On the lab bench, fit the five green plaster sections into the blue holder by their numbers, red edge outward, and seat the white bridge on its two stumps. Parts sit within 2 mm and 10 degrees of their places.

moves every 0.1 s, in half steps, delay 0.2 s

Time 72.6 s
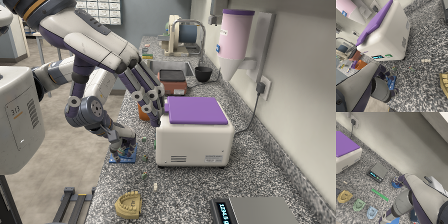C527 R481542318500600500600500505096t515488623i521606624m504606625r487607622l472604602e416554279 L472620389494600507430501429014t515473624i516433626m506456573r490459564l479461559e452556448

L548510483504488503500
L526504495
hold
hold
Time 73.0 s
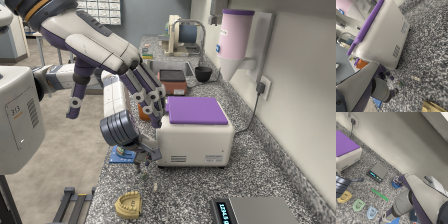C527 R481542318500600500600500505096t515488623i521606624m504606625r487607622l472604602e416554279 L487623382485598510442500419014t515473624i516433626m506456574r490460566l479461559e452565434

hold
hold
L500506500500498500500
L500514502
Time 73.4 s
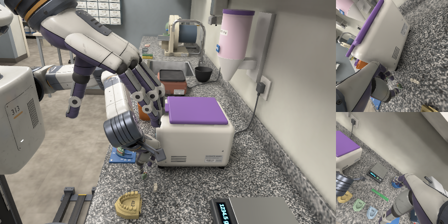C527 R481542318500600500600500505096t515488623i521606624m504606625r487607622l472604602e416554279 L488623382486598510442500419014t515473624i516433626m506456574r490459566l479461559e451566434

L497524504e507524506
L495530503e510536510
L497528504
L498522502
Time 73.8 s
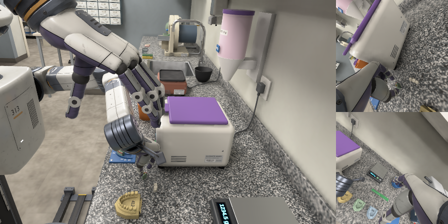C527 R481542318500600500600500505096t515488623i521606624m504606625r487607622l472604602e416554279 L487626383486598510443500418014t515473624i516433626m506456574r490459566l479461559e452568434

L498514502
L498510500
hold
hold
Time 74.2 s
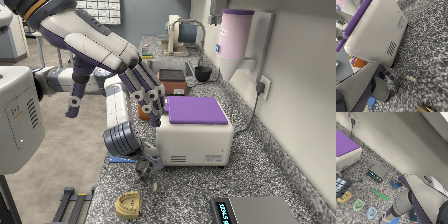C527 R481542318500600500600500505096t515488623i521606624m504606625r487607622l472604602e416554279 L487630383486598510443500418014t515473624i516433626m506456574r490459566l479461559e453573435

Lt500495500i500506500
hold
Lt500495500i500506500
Lt500495500i500506500
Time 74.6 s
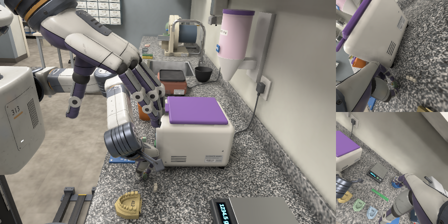C527 R481542318500600500600500505096t515488623i521606624m504606625r487607622l472604602e416554279 L487631383486598510443500418010t515471625i516435626m506456574r490459566l479461559e453573435

Lt500495500i500506500
Lt500497499i500505499r500500499
Lt501493497i502508496m500500498r500500498l500500498
Lt501488496i502512495m500500497r500500497l501500497
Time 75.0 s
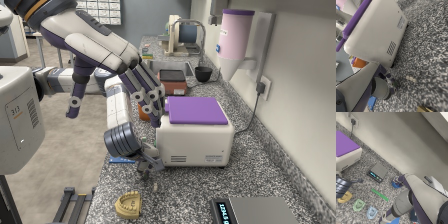C527 R481542318500600500600500505096t515488623i521606624m504606625r487607622l472604602e416554279 L487630383486598510443500418005t515468625i515439627m506456574r490459566l479461559e453573435

Lm500500497r500500497
L500496500m500500497r500500497l501499497
L500492500m500500497r500500497
L500482500m500500497r499500497l500500498
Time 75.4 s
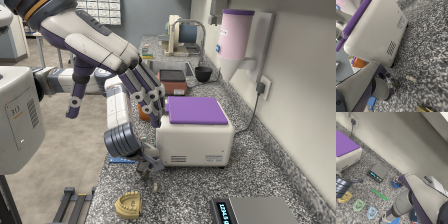C527 R481542318500600500600500505096t515488623i521606624m504606625r487607622l472604602e416554279 L487631383486598510443500418004t515468624i516441625m506456571r491460563l479461557e453573435

L500476502m500500497r499500497l500500498
L500472502
L500472500m500500497r500499497l500499498
L500478500
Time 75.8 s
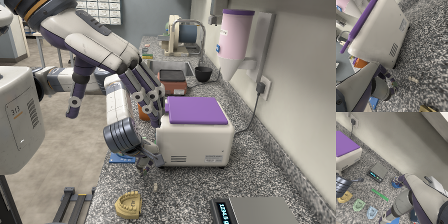C527 R481542318500600500600500505096t515488623i521606624m504606625r487607622l472604602e416554279 L487627383486599510443500418004t515468624i516441625m506456568r490460560l479460554e453571435

L500484500m500500497l500499498e496484499
hold
Lm500499498r500499499l500499499
hold
